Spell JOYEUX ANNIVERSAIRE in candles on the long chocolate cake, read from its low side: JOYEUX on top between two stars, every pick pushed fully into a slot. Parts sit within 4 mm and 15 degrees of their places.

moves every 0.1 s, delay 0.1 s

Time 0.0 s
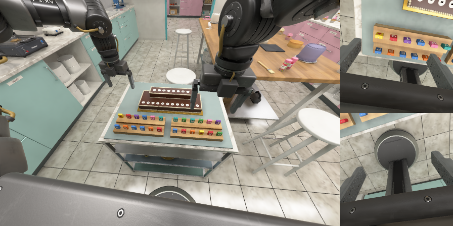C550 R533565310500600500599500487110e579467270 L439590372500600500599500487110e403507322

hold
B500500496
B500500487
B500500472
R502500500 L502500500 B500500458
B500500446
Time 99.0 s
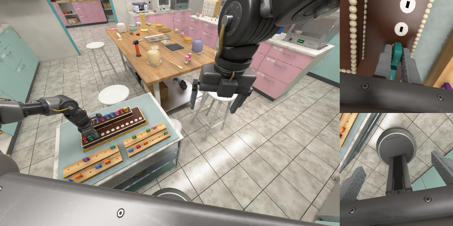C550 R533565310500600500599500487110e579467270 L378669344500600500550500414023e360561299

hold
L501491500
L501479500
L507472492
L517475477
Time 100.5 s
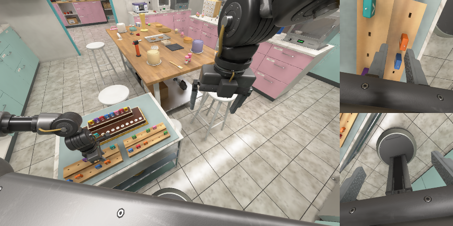C550 R533565310500600500599500487110e579467270 L407662306500600500550500414029e356561293

L502502497500499500500
L500500500
hold
hold
L500513500500501500500
L499526500
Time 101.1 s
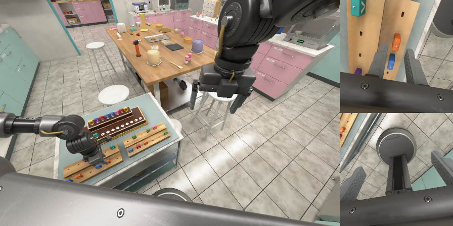C550 R533565310500600500599500487110e579467270 L409663303500600500551500414029e357563294

L499532499
L499527500
L500516500500500500500
hold
hold
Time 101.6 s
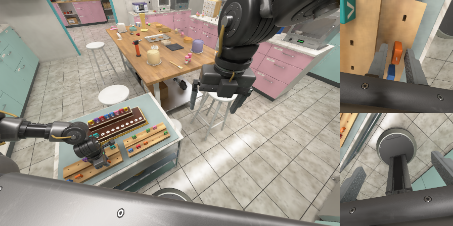C550 R533565310500600500599500487110e580467270 L409675303500600500550500414029e359569295

hold
L500500500
L500500500500500500471
hold
hold
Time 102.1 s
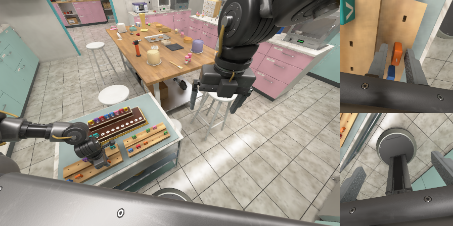C550 R533565310500600500599500487110e579467270 L409675303500600500550500414029e359569296

hold
hold
hold
L500495500
L500486500
L500476500
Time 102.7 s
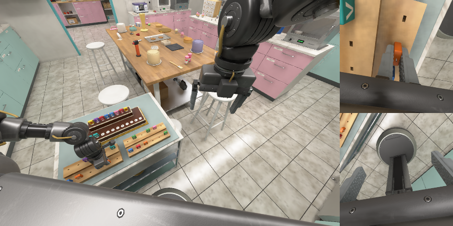C550 R533565310500600500599500487110e579467270 L409675303500600500550500414011e359569296

L500469500
L496468507
L489470521e494478496
L481476537
L475482549
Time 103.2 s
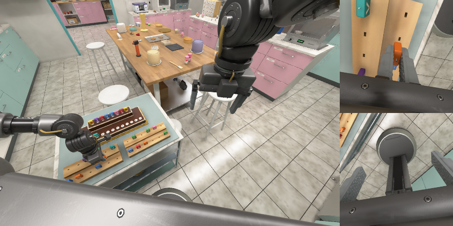C550 R533565310500600500599500487110e579467270 L408661306500600500550500414011e356562293

L472487554
L472490556
L471491557
L471492557
L474495551
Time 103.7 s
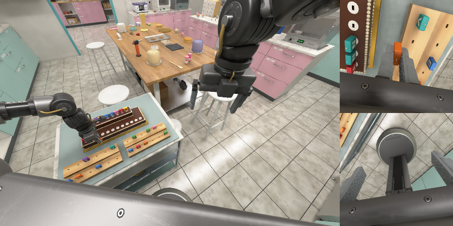C550 R533565310500600500599500487110e580467270 L396655328500600499550499414011e356556294

L478500543e512496517
L485502529
L492502515
hold
hold
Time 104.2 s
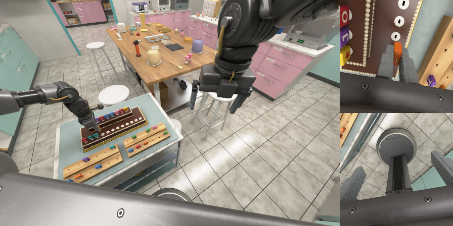C550 R533566310500600500599500487110e579467270 L386654348500600499550499414011e361555301

L500499499
hold
hold
L500511500
L500521499
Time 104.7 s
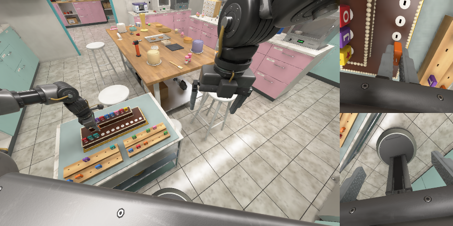C550 R533566310500600500599500487110e579467270 L386654348500600500550500414011e361556301

L500524499
L500520500
L500516500
L500515499
L500516500
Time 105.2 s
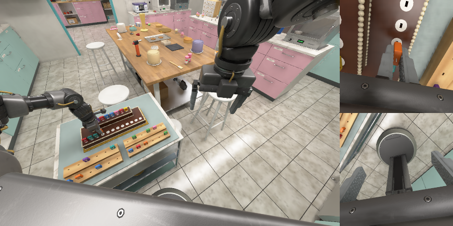C550 R533565310500600500599500487110e579467270 L386664348500600500550500414011e362560303

L500517500
L500512500
hold
hold
hold
L500501500500499500518
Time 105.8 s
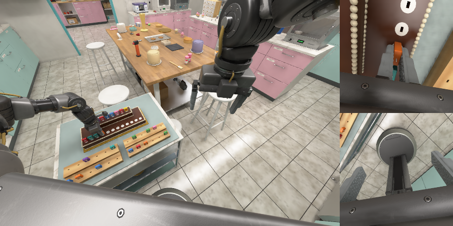C550 R533565310500600500599500487110e579467270 L385669348500600500550500414011e364563304

hold
hold
hold
L500496500
L500485500
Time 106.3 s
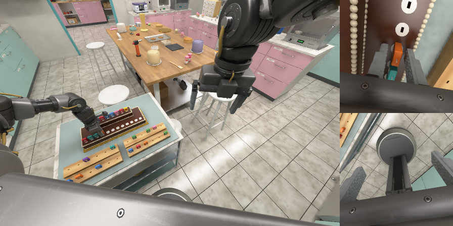C550 R533566310500600500599500487110e579467270 L385670348500600500551500414029e364563304

L503474497
L513473488
L524479478e492489491
L534489468e494494493
L539497464e499499499
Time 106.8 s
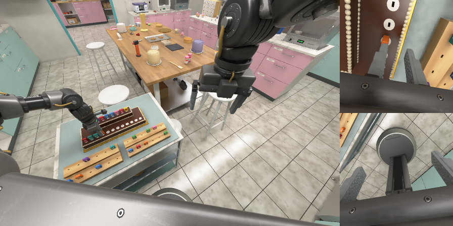C550 R533565310500600500599500487110e579467270 L390661344500600500551500414029e361559301

L541503462e503505503
L540506463e505507506
L534509469e508509509
L526511476e508509509
L514507487
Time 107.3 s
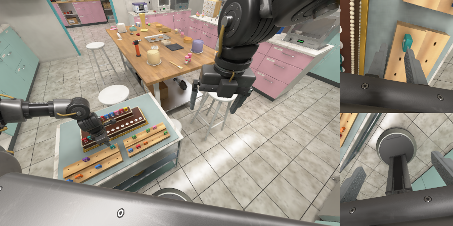C550 R533565310500600500599500487110e579467270 L409662327500600500551500414029e362560303

L506503494
L501500499
hold
hold
hold
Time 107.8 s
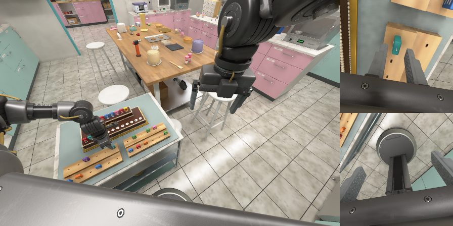C550 R533565310500600500599500487110e579467270 L411663324500600500551500414029e363562304

L500509500500501500500
L500518500
L500522500500501500500
L500518500
L500510500
hold
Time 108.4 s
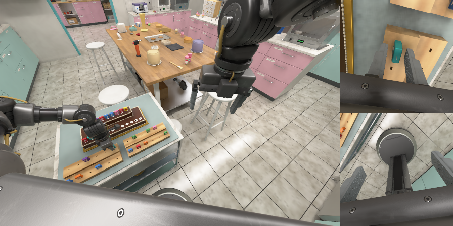C550 R533565310500600500599500487110e579467270 L411670324500600500550500413029e365566305

hold
L500500499
hold
hold
hold
hold
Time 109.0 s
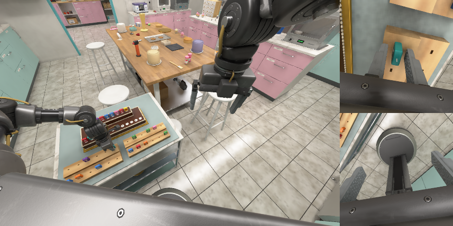C550 R533565310500600500599500487110e579467270 L411671324500600500550500413029e365567305

hold
L500500499500500500471
hold
hold
hold
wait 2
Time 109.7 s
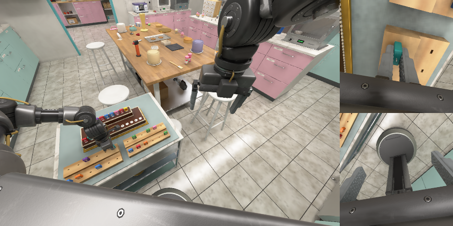C550 R533565310500600500599500487110e579467270 L411671324500600500550500413011e365567305

L500494500
L500486500
L500476500
L500469500
L496467506
L490471517
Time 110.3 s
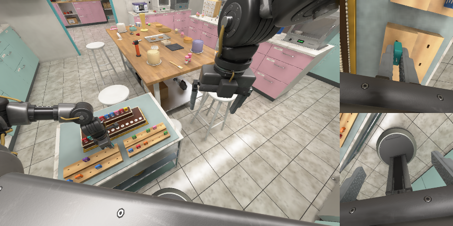C550 R533565310500600500599500487110e579467270 L411664324500600500550500413011e363563303

L482478530e496483498
L475485540e499485501
L471491545
L470494546
L473498542
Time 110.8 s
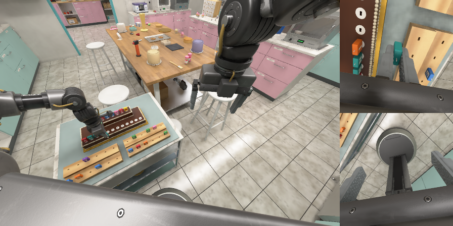C550 R533565310500600500599500487110e579467270 L404654336500600500550500413011e362556303

L477502536
L485504524
L493503512
hold
hold
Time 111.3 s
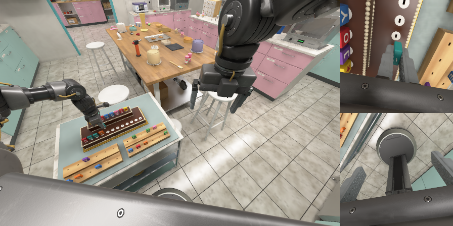C550 R533565310500600500599500487110e579466269 L393654352500600500550500413011e365556307

hold
hold
L500511499500499500500
L500521498
L500525498
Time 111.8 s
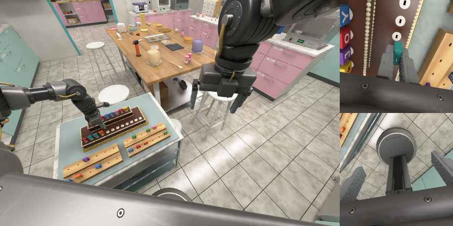C550 R533565310500600500599500487110e579467270 L393655353500600500550500414011e365556307

L500520500
L500516500
L500515500
L500516499
L500516500
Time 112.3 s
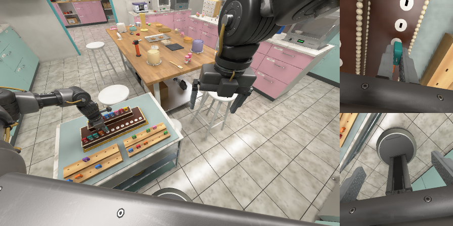C550 R533565310500600500599500487110e580467270 L393665352500600500551500414011e367561308

L500512500
hold
hold
hold
hold
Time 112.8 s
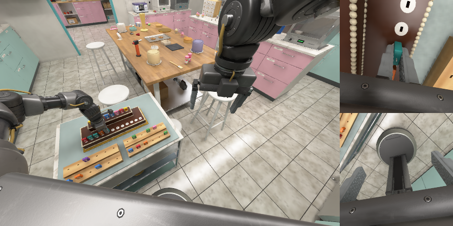C550 R533565310500600500599500487110e579467270 L393669352500600500551500414011e368564309

L500500499500500500518
hold
hold
L500500500
hold
L500500500
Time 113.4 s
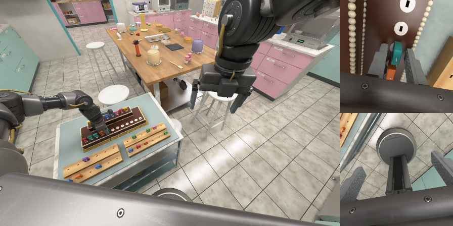C550 R533565310500600500599500487110e580467270 L393669352500600500551500414029e368564309

L500493500
L500480500e496487498
L501470494e491481493
L502466482
L503473466
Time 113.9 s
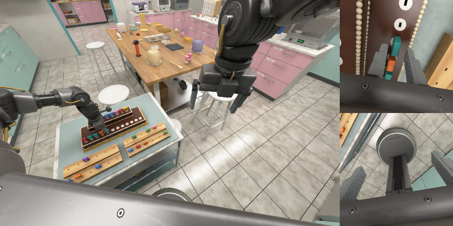C550 R533565310500600500599500487110e579467269 L393662351500600500551500414029e366560308

L504484453
L505495445
L506502442
L506505442
L506506441
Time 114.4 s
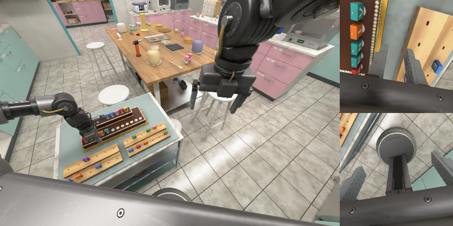C550 R533565310500600500599500487110e580467270 L395657328500600501551501414029e356557295

L506506442
L506507443
L506510448e491503480
L504513458e495504486
L503512473e496503492
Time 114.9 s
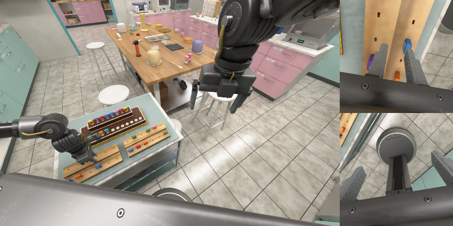C550 R533565310500600500599500487110e579467270 L398661302500600500551500414029e350559282

L501507487e500502497
hold
L501500500
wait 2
L500500500
L500507500500501500500
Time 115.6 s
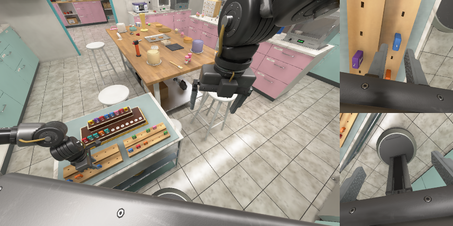C550 R533565310500600500599500487110e579467270 L398663297500600500551500414029e349560280

L501520499
L501529499
L500530499
L500521500
L500511499
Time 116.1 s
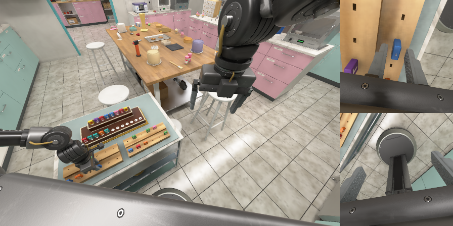C550 R533565310500600500599500487110e579467270 L399672296500600500550500413029e351564283

hold
hold
L500499500
hold
hold
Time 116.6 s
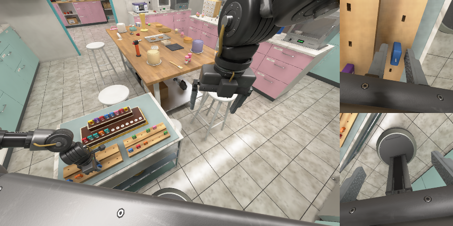C550 R533565310500600500599500487110e579467270 L398675296500600500550500413029e351565284

hold
L501499501
hold
hold
hold
L500500500500500500471
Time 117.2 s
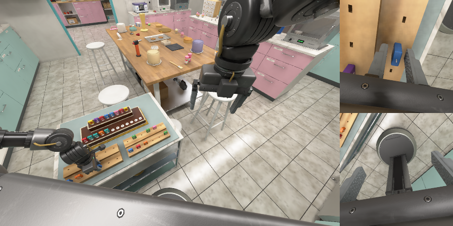C550 R533565310500600500599500487110e579467270 L399675297500600500550500413029e352565284

hold
hold
hold
hold
hold
L500499499
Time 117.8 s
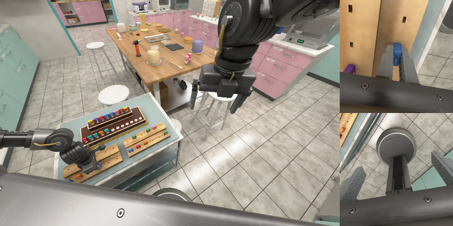C550 R533565310500600500599500487110e579467270 L399675297500600500550500413011e352565284

L500491499
L500481500
L500472501
L500468503
L501469515
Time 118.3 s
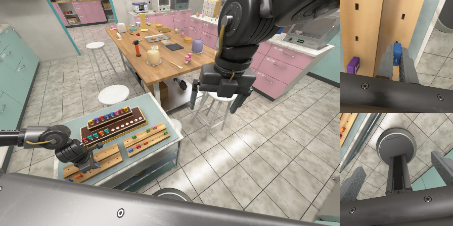C550 R533565310500600500599500487110e579467270 L399667297500600500550500413011e350563282

L501473531
L501480547
L502486557e513491531
L502490561
L502492561
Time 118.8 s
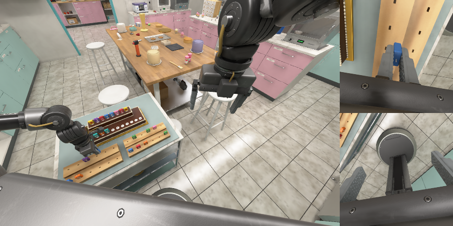C550 R533565310500600500599500487110e579466270 L399657315500600500550500413011e352558287

L502492560
L503492560
L502493560
L502495559e526496533
L502499551e525497529
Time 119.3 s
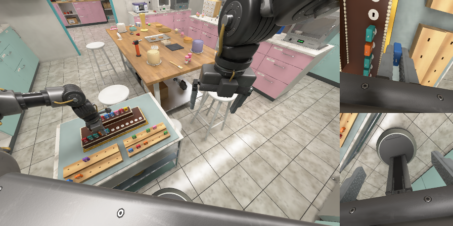C550 R533565310500600500599500487110e579467270 L400653343500600500550499413011e362556303

L502502541e522500524
L501503523e513503513
Le505502505
L499499501501499500500
hold
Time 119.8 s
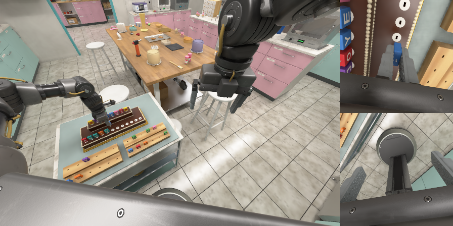C550 R533565310500600500599500487110e579467269 L400654357500600500550500413011e370556312

hold
L500511499
L500521498
L500525497
L500521499
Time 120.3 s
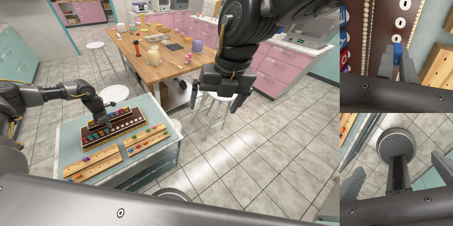C550 R533565310500600500599500487110e579467270 L400657357500600500551500414011e370558313

L500517499
L500515500500500500500
L500516500
L500517500
L499513499
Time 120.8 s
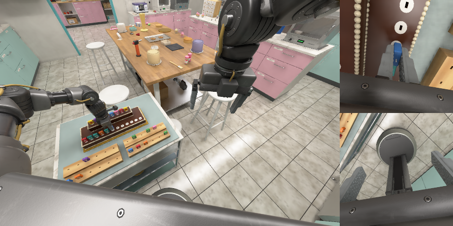C550 R533565310500600500599500487110e579467270 L400667357500600500551500414011e372563314

hold
hold
L500501500500500500518
hold
hold
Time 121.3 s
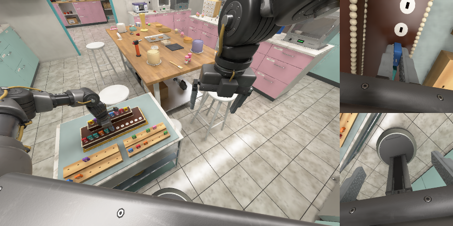C550 R533565310500600500599500487110e579467270 L400669357501600500551500414011e373565314

L500500500
L500497500
L500486500e498489500
L503475500
L517471499
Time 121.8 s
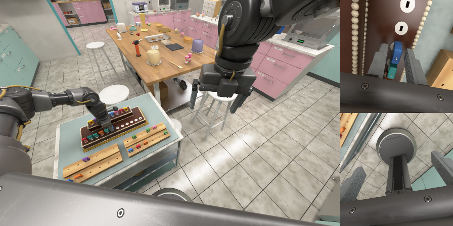C550 R533565310500600500599500487110e580467270 L400667357501600500551500414029e373564314

L534478498
L550487498
L559495499
L563500499e535503527
L563503498
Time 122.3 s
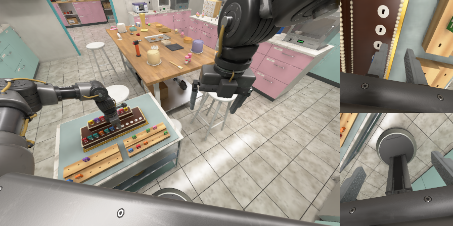C550 R533565310500600500599500487110e579467270 L420659356501600501551500414029e378560319

L563503497
L562502497
L562503498
L561505498
L552508498e545508516
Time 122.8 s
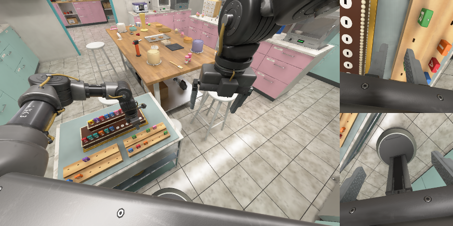C550 R533565310500600500599500487110e580466270 L449660355500600500551500414029e398563331

L541509499
L523506499
L509503499
L500500500500500500500
hold
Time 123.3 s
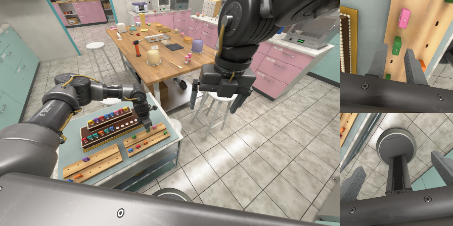C550 R533565310500600500599500487110e579467270 L463663355500600500551500414029e412567335

hold
L500509499
L500518499
L500522498
L499518500500501500500
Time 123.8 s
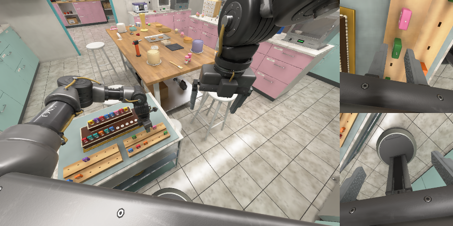C550 R533565310500600500599500487110e579467270 L463666354500600500551500414029e412569335

L500511500
hold
hold
hold
hold
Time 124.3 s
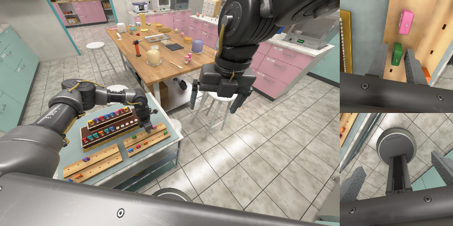C550 R533565310500600500599500487110e579467270 L463671354500600500550500413029e414572335

hold
L499500499
hold
hold
hold
L500500500500500500471
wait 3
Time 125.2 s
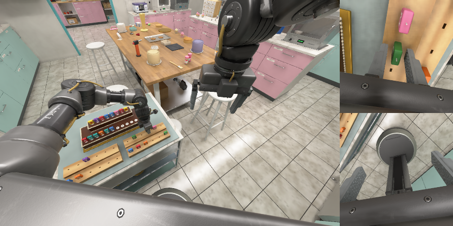C550 R533565310500600500599500487110e579467270 L463671354500600500550500413028e413572335

hold
hold
L500498500
L500490500
L500481500
L500472500
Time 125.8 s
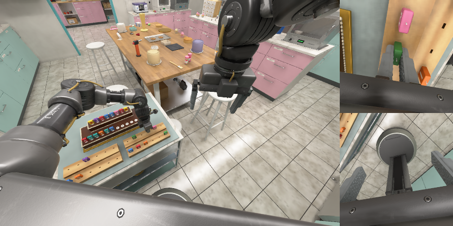C550 R533565310500600500599500487110e579467270 L463670354500600500550500413011e413571335

L498468500
L486469501
L471474503e474477495
L456483505
L448489506
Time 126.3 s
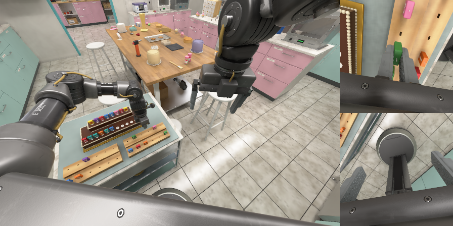C550 R533565310500600500599500487110e579467270 L458657355500600500550500413011e406563334

L445494506500499500500
L445496507
L445497507
L444497507
L444497506e470492481
